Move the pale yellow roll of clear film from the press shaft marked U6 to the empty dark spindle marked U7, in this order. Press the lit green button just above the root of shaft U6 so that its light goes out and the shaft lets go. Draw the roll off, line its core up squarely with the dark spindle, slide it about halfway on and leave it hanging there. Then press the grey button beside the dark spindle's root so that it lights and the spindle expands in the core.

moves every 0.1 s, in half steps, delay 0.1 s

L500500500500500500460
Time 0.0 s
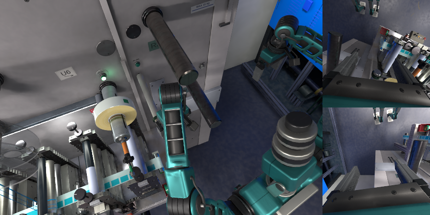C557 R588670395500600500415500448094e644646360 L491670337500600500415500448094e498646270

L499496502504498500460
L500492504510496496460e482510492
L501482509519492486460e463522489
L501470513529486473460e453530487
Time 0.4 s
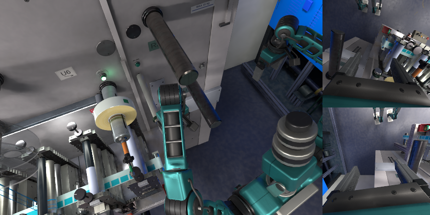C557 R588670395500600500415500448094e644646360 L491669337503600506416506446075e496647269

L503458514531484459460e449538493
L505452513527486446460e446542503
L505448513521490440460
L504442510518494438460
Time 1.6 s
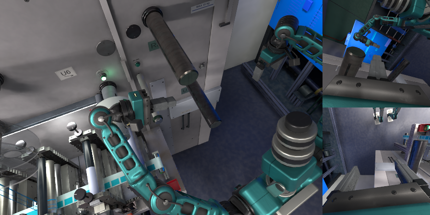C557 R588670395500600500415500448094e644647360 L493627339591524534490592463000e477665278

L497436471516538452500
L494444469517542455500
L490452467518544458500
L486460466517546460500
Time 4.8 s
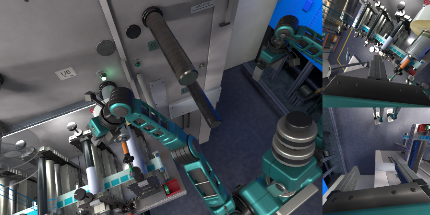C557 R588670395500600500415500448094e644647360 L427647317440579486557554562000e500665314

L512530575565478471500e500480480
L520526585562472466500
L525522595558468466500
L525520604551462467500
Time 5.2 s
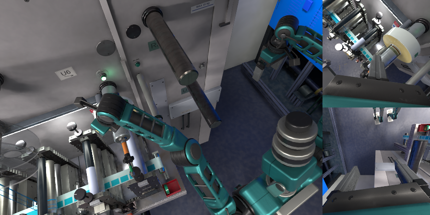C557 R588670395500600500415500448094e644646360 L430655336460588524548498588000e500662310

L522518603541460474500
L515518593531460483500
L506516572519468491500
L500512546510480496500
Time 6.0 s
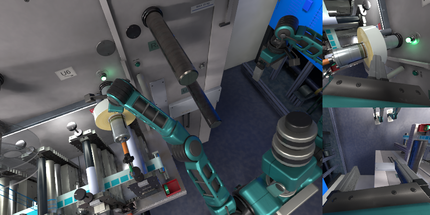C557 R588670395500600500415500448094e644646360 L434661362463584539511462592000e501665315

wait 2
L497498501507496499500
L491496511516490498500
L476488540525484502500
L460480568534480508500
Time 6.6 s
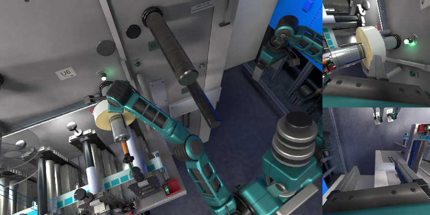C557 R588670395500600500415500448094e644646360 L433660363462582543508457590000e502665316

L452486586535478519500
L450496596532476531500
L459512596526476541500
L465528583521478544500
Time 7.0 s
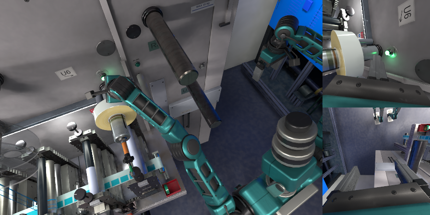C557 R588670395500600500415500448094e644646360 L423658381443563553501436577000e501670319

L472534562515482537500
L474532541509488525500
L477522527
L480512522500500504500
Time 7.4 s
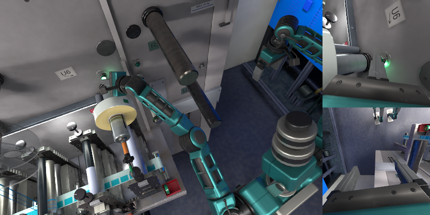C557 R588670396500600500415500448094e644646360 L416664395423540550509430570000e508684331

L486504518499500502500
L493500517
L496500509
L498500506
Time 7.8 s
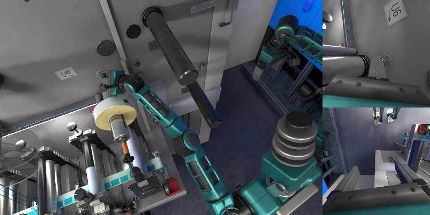C557 R588670395500600500415500448094e644646360 L413666399422538549510430571000e500682327

hold
hold
L502498494
L507496483
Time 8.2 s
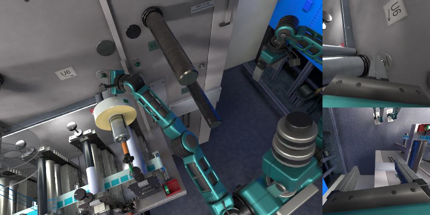C557 R588670395500600500415500448094e644646360 L413666399422539549510430571000e500682326

L522490474497498503500
L533484468490492504540
L533478464475482509540
L524476458460474513540
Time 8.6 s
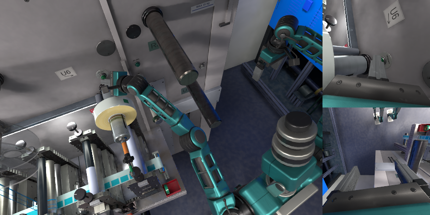C557 R588670395500600500415500448094e644646360 L417664394420539546510433573000e509685332

L519478450453470515540
L518482442451468512540
L520490437454466511540
L524498434457464510540
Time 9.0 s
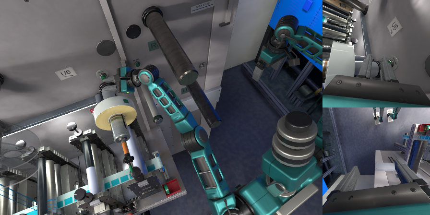C557 R588670395500600500415500448094e644646360 L423659383410541513497462592030e509681330

L539512445460464507539
L550520458464466502500
L546518478472474499500
L533512494481484498500
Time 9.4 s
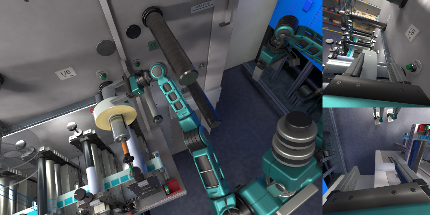C557 R588670395500600500415500448094e644646360 L431660371409534477472491596066e512684333

L516506498490494498500
hold
hold
hold
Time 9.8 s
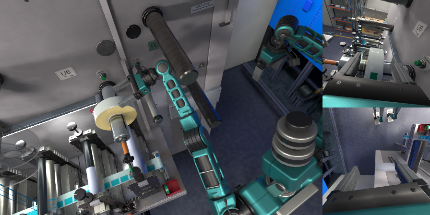C557 R588670395500600500415500448094e644646360 L435662370411532467466500594078e512682332

L492508499
L484514496501500498500
L477524492
L468532489501500498500
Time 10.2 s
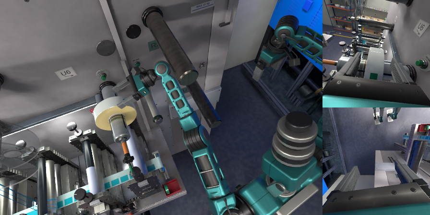C557 R588670395500600500415500448094e644646360 L434663370411533468466500594078e511684332

L466536488501500498500
L466534488501500498460
L473526491501500498460
L481518494501500498460
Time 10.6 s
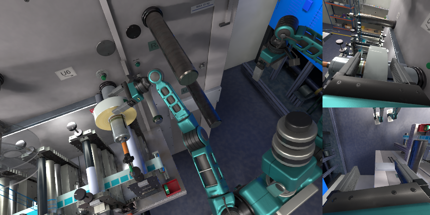C557 R588670395500600500415500448094e644646360 L426671367412535468466500594077e511692335

L491510496500500500460
L498502499500500500460
L501500498500498500490
L501500498500498500490
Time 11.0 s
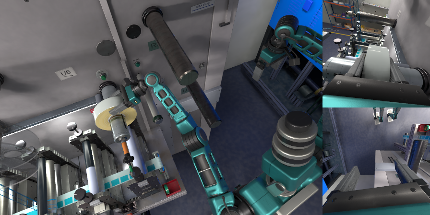C557 R588670396500600500415500448094e644646360 L424673367412535468466500594055e510694336

L501500498500500500490
hold
hold
hold
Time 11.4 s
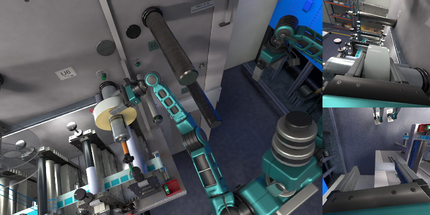C557 R588670396500600500415500448094e644646360 L424673367412535468466500594055e510694336

L503494493
L506488485
L512486466
L520486443500498500500e525540517
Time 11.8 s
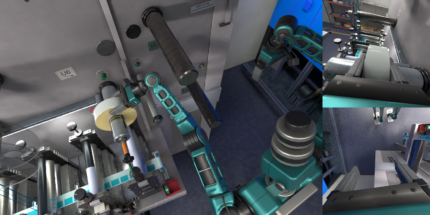C557 R587671396500600500415500448094e644647360 L424673365412536469467500594055e511695336

L526486429e522552516
L527486427499498502500e515552511
L527486431499498502500e500548504
L526486435499498502500e489544500
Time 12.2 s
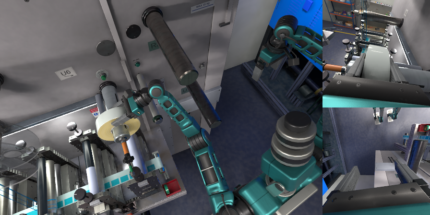C557 R587670396500600500415500448094e644647360 L429673351413538469466500594055e516706340

L525486437e487538499
Re502502501 L526486435499498502500e483534495
L527486437e475532492
L526488439501500503500e477524492
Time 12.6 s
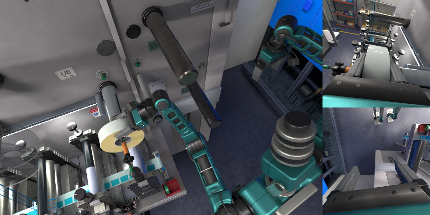C557 R587670396500600500415500448094e644647360 L434673338414540468466501594055e514715339

L525480447e493512497
L521478457
L516478468
L511482479
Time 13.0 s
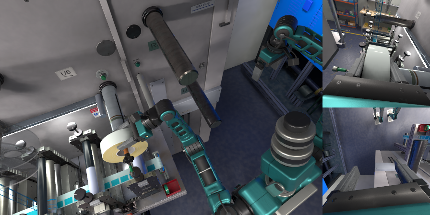C557 R587670396500600500415500448094e644647360 L437671327414540469466500594055e511718338

L507486490
hold
hold
hold
hold
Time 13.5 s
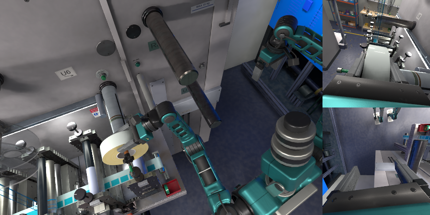C557 R587670396500600500415500448094e644647360 L438671325414540469466500594055e511718338

hold
L507488499498500504500
L509488499
L509488499
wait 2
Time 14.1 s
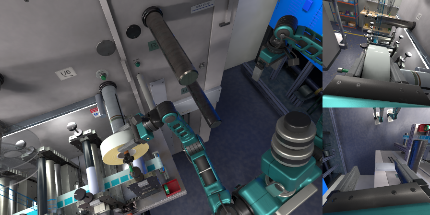C557 R587670396500600500415500448094e644647360 L439670325414539468466500594055e511718338

hold
L506490492
L509490484
L510490482
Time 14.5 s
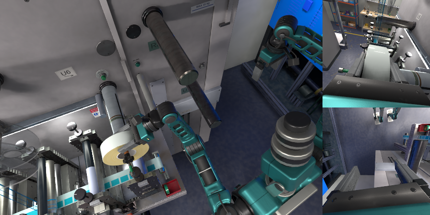C557 R587670396500600500415500448094e644647360 L439670324414539469466500594055e511718338

L512488483
L511486485
L511484485
L512486483
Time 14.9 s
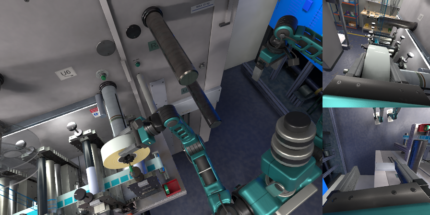C557 R587670396500600500415500448094e644647360 L440669320414539469466500594055e511718338

L511488479
L514490473
L518490464
L521490457
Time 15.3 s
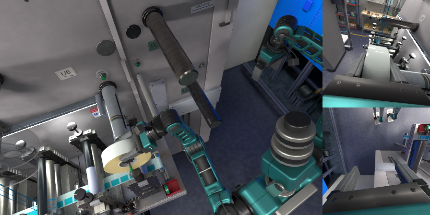C557 R587670396500600500415500448094e644647360 L442669315414539469466500594055e511717338

L523490451498498504500e494500498
L531492448496498514500e476522490
L538492447492500525500e475548487
L541492444488500528500e488548488
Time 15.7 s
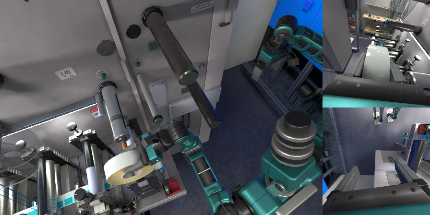C557 R587671396500600500415500448094e644647360 L447669304411533468466499594055e509720337

L541492444487498529500
L552492455489498530500
L565492471491500531500e508552491
L582490496491500531500e494554482
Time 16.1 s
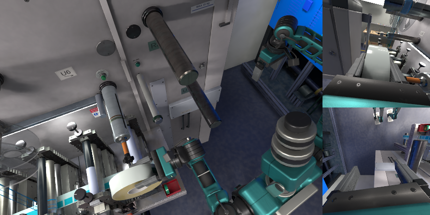C557 R587670395500600500415500448094e644646360 L455670294407515465465501594055e509731335

L592490518489500530500e500554480
L595492536488500534500e516564478
L595496547487500540500e516578468
L592504554486502544500e503586451
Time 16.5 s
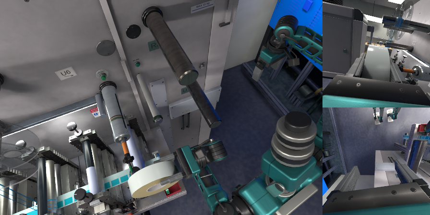C557 R587670395500600500415500448094e644647360 L478670297407490465465500594055e511743332

L588508559482500547500e500592439
L584514562480500552500e488588425
L584520564481500555500e465574418
L580524562480500557500e449556415
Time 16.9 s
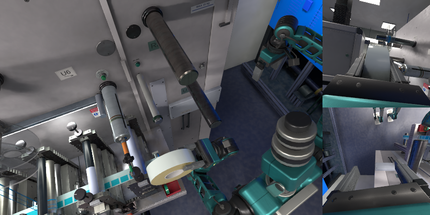C557 R587670396500600500415500448094e644647360 L497675311415457469465500594055e513762320

L577530559480500557500e443538419
L575534558479500559500e440524427
L573538557479498559500e440512436
L574544556479498559500e443500445
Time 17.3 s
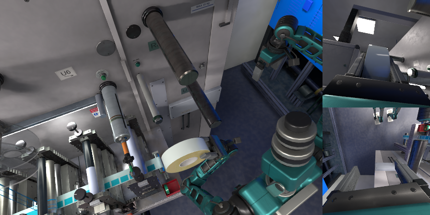C557 R587670395500600500415500448094e644647360 L514685324437425477466500594055e505772304

L575548554480500557500e450494455
L575552554480500557500e456490466
L575554554482500558500e460486476
L575558554483500556500e467484486
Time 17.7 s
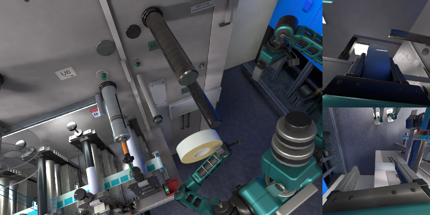C557 R587670396500600500415500448094e644647360 L531699336469405489466501594055e497773295

L575558554482498553500e476484496
L575558554483498549500e484484506
L571556554484500548500e490484513
L558546553487500540500e494486519
